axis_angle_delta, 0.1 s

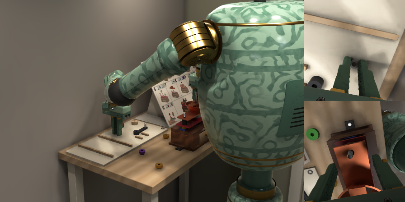R 387 -75 131, 2 -1 -100, -92 -38 -1, 59. L 549 227 23, 1 0 -100, 92 38 1, 14. Base. Camera -888 939 697, 81 -49 -32, -52 -85 0

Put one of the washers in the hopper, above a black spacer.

right position: 0.4 -0.4 2.3; rotation: 0.02 -0.01 1.00 1.3
left position: -0.9 -0.8 1.6; rotation: -0.02 0.01 -1.00 2.2; gripper: 0.0
base: 0.0 0.0 0.0
